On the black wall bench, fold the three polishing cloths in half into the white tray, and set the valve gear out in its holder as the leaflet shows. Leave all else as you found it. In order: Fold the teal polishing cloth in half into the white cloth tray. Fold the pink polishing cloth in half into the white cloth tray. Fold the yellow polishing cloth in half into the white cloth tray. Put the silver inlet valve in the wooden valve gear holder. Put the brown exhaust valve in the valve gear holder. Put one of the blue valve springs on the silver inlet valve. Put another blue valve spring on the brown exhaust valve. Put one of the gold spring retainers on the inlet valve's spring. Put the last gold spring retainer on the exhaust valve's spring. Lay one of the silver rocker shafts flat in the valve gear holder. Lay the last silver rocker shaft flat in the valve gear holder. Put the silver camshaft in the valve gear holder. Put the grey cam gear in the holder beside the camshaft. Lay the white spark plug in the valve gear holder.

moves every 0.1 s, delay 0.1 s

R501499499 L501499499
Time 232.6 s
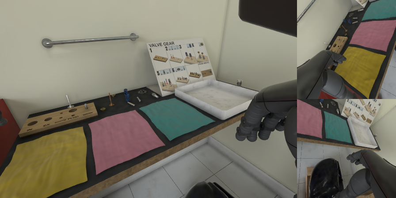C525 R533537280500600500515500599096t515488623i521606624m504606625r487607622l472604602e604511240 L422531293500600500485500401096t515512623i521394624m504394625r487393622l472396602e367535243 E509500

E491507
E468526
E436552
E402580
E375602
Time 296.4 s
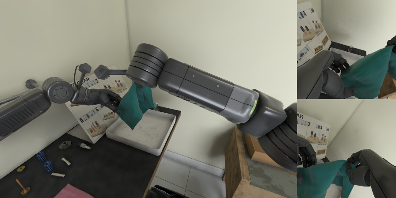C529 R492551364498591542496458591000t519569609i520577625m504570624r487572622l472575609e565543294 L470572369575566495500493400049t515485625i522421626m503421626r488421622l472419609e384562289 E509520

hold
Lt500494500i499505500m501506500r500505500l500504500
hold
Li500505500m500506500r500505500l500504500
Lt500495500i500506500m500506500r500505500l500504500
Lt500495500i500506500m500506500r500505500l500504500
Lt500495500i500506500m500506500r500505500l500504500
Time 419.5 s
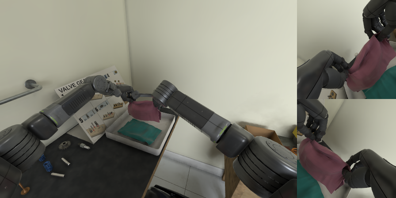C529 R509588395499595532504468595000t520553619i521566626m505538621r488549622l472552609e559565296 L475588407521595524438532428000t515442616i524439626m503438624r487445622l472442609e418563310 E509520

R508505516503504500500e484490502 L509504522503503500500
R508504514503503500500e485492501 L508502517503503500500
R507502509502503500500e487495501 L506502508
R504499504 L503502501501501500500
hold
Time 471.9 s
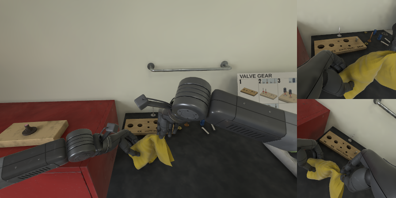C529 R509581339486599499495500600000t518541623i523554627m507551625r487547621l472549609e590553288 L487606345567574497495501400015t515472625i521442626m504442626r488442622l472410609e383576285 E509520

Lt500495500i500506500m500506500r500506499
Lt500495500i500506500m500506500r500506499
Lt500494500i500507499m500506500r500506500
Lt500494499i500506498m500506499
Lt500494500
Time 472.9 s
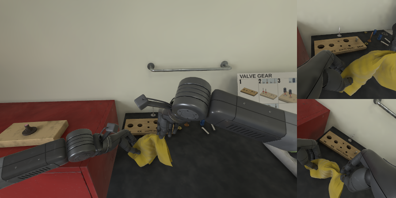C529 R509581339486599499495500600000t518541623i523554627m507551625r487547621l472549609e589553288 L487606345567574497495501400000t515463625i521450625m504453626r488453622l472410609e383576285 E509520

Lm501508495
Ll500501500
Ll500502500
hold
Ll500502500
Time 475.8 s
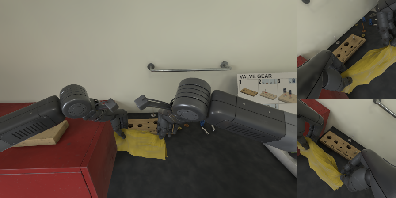C529 R509581339486599499495500600000t518541623i523554627m507551625r487547621l472549609e590553288 L475588348522597491458501409000t514462625i520450625m502453625r488453622l472422609e387560292 E509520

L497489501503506507500
L498492500502505505500l500502500
L499495500501502503500
hold
Ll500502500
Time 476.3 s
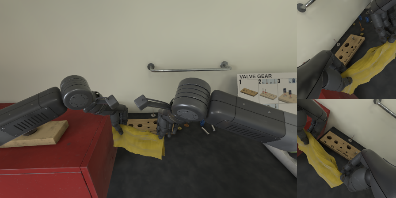C529 R509581339486599499495500600000t518541623i523554627m507551626r487547621l472549609e589553288 L474584349512599493451499413000t514462625i520450625m502453625r488453622l472425609e389557294 E509520

hold
hold
Ll500502500
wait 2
R501497498 L500498498l501502500
R501495498 L501496498
R501493498 L502494498501500499500
R501493499500501499500 L502494498l500501500
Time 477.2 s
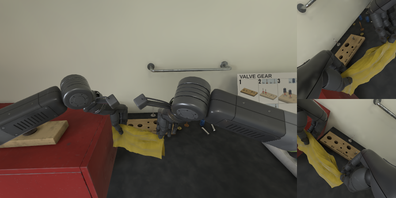C529 R508580339486599499495500600000t518541623i523554627m507551626r487547621l472549609e589553288 L474584349512599493451499413000t514462625i520450625m502453625r488453622l473429609e389557294 E509520

R501495499
R501497499 L501497498l500501500
Ll500501500
hold
L501499499l500501500
Ll500501500
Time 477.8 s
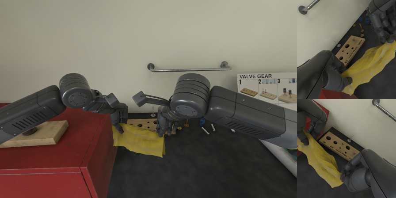C529 R508579339487599499496500600000t518541623i523554627m507551626r487547621l472549609e588551288 L474583349512599494451500413000t514462625i520450625m502453625r488453622l473431609e389556294 E509520

hold
Ll500501500 B500500499
Ll500502500 B502501494
B504503485
B506505475
Ll500502500 B508506466
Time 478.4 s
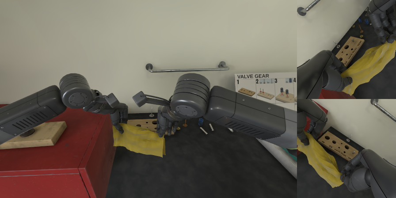C528 R508579339487599500496500600000t518541623i523554627m507551626r487547621l472549609e588552289 L474582349512599494451501413000t514462625i520450625m502453625r488453622l472433609e389556295 E509520

B511507458
B513508450
Ll500502500 B515510443
B517511437
B518511431
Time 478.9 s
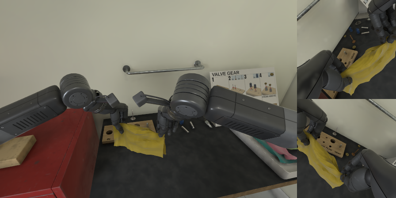C529 R508579339487599499496500600000t518541623i523554627m507551626r487547621l472549609e588552288 L474583349512599493451500413000t514462625i520450625m502453625r488453622l472435609e389556295 E509520

Ll501502500 B519512425
B520513422
B522513419
Ll500502500 B522513417
B522514416
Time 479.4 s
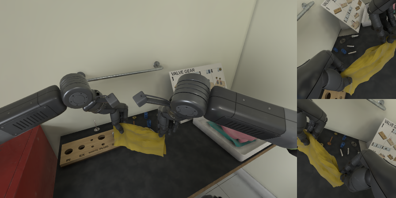C529 R509579339487599499496500600000t518541623i523554627m507551626r487547621l472549609e589552288 L474583349512599494451500413000t514462625i520450625m502453625r488453622l473437609e390556295 E509520

B522514417
Ll500502499 B522513418
B521513419
B520512423
B519512428
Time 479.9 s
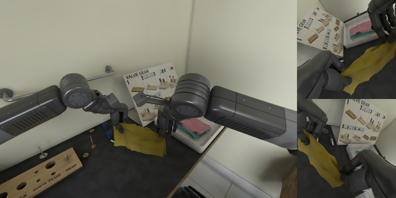C529 R509579339487599499496500600000t518541623i523554627m507551626r487547621l472549609e589551288 L474583349512599493451500413000t514462625i520450625m502453625r488453622l472440609e390556294 E509520

B518511432
B516510438
B514509444
B512508452
B510507460
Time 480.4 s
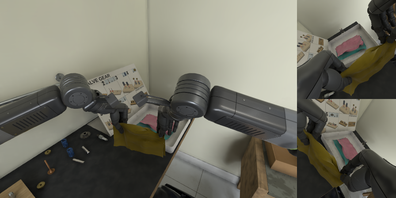C529 R509579338487599499496500600000t518541623i523554627m507551626r487547621l472549609e589551288 L474583349512599493451500413000t514462625i520450625m502453625r488453622l472440608e389556294 E509520

B508506468
B506505476
B504503485
hold
hold
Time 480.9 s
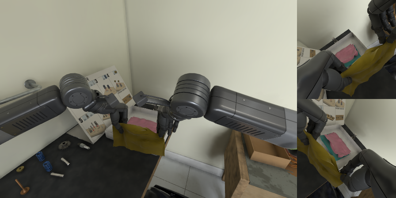C529 R508579338487599499496500600000t518541623i523554627m507551625r487547621l472549609e589551288 L474583349512599493451500413000t513462625i520450625m502453625r488453622l472440608e389556294 E508520

hold
hold
hold
hold
hold
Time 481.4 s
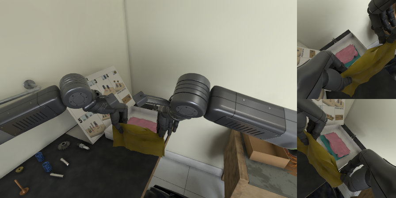C529 R508579339487599499496500600000t518541623i523554627m507551625r487547621l472549609e589551288 L474583349512599494451500413000t513462625i520450625m502453625r488453622l472440608e389556294 E509520

hold
R501499504501501500500 L501498505501501500500
R501498511502501499500 L501498513502501499500
R501499520504502499500 L502498522503502499500
R501498526505502499500 L502498528505503499500
R501498529505503499500 L503498532506503499500
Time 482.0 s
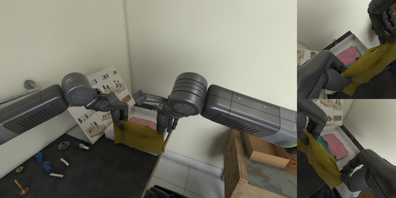C529 R508579343488599502498498600000t518541623i523554627m507551626r487547621l472549609e587551289 L474583354513599495450503413000t513462625i520450625m502453625r488453622l472440608e391557296 E509520

R501498529505503498500 L502498533506503498500
R501498528506503498500 L502498532505503498500
R501498528506503498500 L502498532505503498500
R501498528506503499500e488498504 L503497532506503498500
R501498529506502499500e487497504 L503497532506503499500
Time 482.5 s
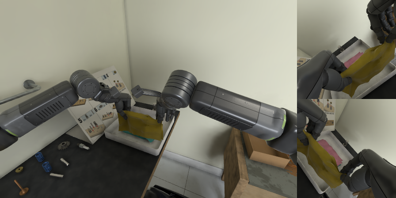C529 R509579358491599511502489599000t518541623i523554627m507551626r487547621l472549609e581552291 L475582370516599503446511417000t513462625i520450625m502453625r488453622l472440608e397559300 E509520

R501498529506502499500 L503498532506502499500
R502499528506503498500 L503500532505502498500
R503502528506503498500 L504501531506502498500
R504503529506502498500 L505502531506502498500e520502511
R506504529506502498500 L507503531507502498500e521502510
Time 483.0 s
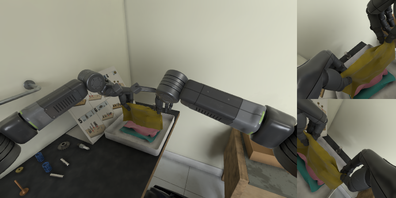C529 R509579373494598520506480598000t518541623i523554627m507551626r487547621l472549609e574551293 L477583387519598511442520421000t513462625i520450625m502453625r488453622l472440608e405561305 E509520

R507504528506502498500 L507504531507502498500
R507504528507502498500 L508504530507502497500
R507506528507502497500 L508505530506502497500
R507506528507502497500 L508505531506501497500
R507506527506502498500 L508505530506501498500
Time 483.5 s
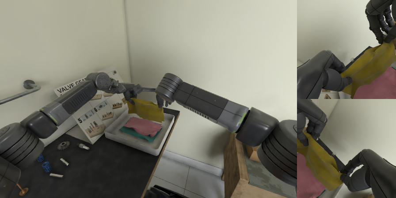C529 R513581389499595530508470595000t518541623i523554627m507551626r487547621l472549609e568554295 L480585403524595520441531426000t513462625i520451625m502453625r488453622l472440608e417562310 E509520

R506504522505501498500 L506504524506501498500
R505502516504501499500 L505503517505501499500
R502500508503501499500 L502501508
hold
hold
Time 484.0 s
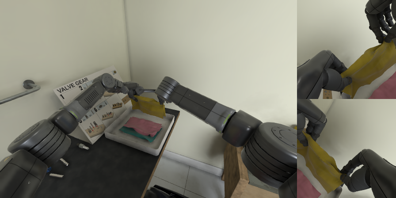C529 R515584399503593537509463593000t518541623i523554627m507551626r487547621l472549609e560556296 L483587415527593526440538429000t513462625i520451625m502453625r488453622l472440608e432563313 E509520

hold
hold
hold
hold
L502498496
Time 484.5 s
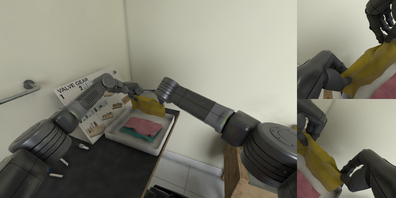C529 R515584399503593537509463592000t518541623i523554627m507551626r487547621l472549609e560556296 L483587415527592527440538429000t513462625i520451625m502453625r488453622l472440608e432563313 E509520

hold
hold
hold
hold
hold
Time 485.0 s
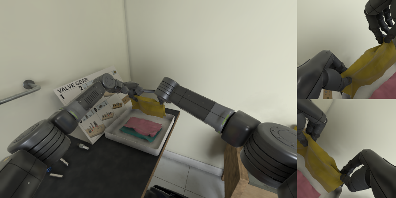C529 R515584399503593537509463592000t518541623i523554627m507551626r487547621l472549609e560556296 L483587415527592527440538429000t513462625i520451625m502453625r488453622l472440608e431563313 E509520

hold
R501502498e499499500 L500501497
R501505498 L500504497
R500510497501500500500 L499509497
R500513497 L499512497501500499500
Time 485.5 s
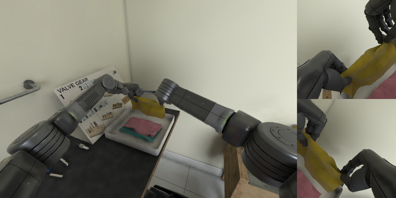C529 R515585399503593537509463592000t518541623i523554627m507551626r487547621l472549609e561555296 L483589414527592527440538429000t513462625i520451625m502453625r488453622l472440608e430564313 E509520

R500515496 L499514496
R500515496501500500500 L499514496
R499514495 L499513495501501500500
R499513493502500500500 L498512493502501500500
R498512491 L497510491502501499500
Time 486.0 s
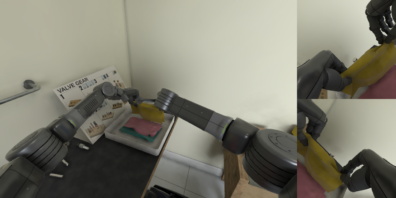C529 R514593398503592539509461592000t518541623i523554627m507551626r487547621l472549609e562560296 L482596413528592528440539430000t513462625i520451625m502453625r488453622l472440608e428569312 E509520

R497511489502500500500 L496510490
R496511488502501499500 L496509489502501499500
R496511488 L496509488e484508494
R496510488501501499500 L496509488502501499500
R496510488502501499500e502504499 L496508488502501499500
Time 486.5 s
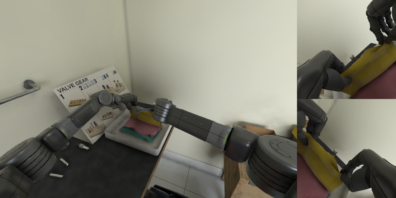C529 R512599393505591541509458590000t518541623i523554627m507551626r487547621l472549609e565564295 L480601409530591530440542432000t513462625i520451625m502453625r488453622l472440608e420574309 E509520

R496510488 L497508488502501499500
R496510488502501499500 L496508489502501499500
R496510487502501499500 L496508489502501499500
R495510487502501499500 L496508488502501499500
R495509487502501499500 L496506489502502499500
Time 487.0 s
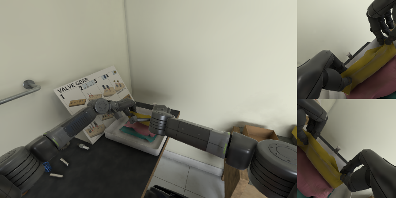C529 R509605388507589544510455589000t518541623i523554627m507551626r487547621l472549609e566567295 L478606404532589533440546434000t513462625i520451625m502453625r488453622l472440608e412579305 E509520

R496509487502502499500 L496507489502502499500
R496509487502502499500 L496506489502502499500
R495509487502502499500 L496507488502501499500
R495509487 L496505488502501499500
R495508487501501499500 L495505488501501499500
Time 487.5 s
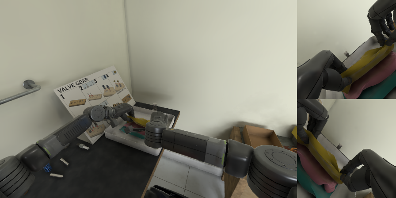C529 R507610382510588547512452587000t518541623i523554627m507551626r487547621l472549609e566571294 L476610399534587535439549437000t513462625i520451625m502453625r488453622l472440608e407583301 E509520

R496505489 L497503490501502500500
R497503491501501500500e498501500 L497503492
R499502495 L499501495
R500500497
hold
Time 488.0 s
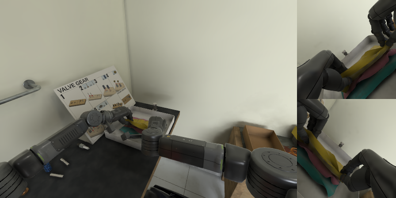C529 R505612379511587548513451586000t518541623i523554627m507551626r487547621l472549609e566572294 L474612396535587535438550439000t513462625i520451625m502453625r488453622l472440608e403585298 E509520

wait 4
L501497499
hold
hold
hold
R501499498t503538478i495469484 L500498498
R500498497t502530484i496476488m497490494r500502500l500502500 L500498497t504477490i500511495m502505497r500498500l501501501
R500498496t499511496i498495497m497500498r500508500l499507500 L499498497t503492497i501496501m502496500r499492501l501499501
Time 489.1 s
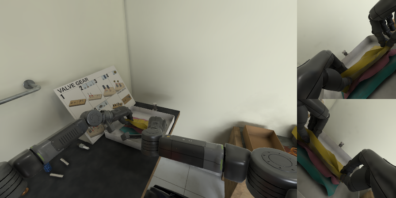C529 R505612378511587548513451586000t518541623i523554627m507551626r487547621l472549609e566572294 L474612396535587535438550439000t513462625i520451625m502453625r488453622l472440608e403585298 E509520

R500498496t498499501i499500498m498504499r500508500l500508500 L499498496t502497499i501497500m501495500r500497499l500504500
R500498497t498491502i499508499m500511500r500511500l500509500 L499498496500500499500t502504500i501488501m501489500r500489500l500498500
R499498497t498492503i499502498m500507501r500504500l500505500 L500498496t501501500i501496499m501494500r500496500l500502500
R499498497t498489502i499506499m501510501r500507500l500508500 L500498496t500507500i500492499m501491500r500492500l500495500
R499498496500500499500t499496500i500502500m500503501r500503500l500505500 Lt500503500i500498499m500497500r500497500l500498500
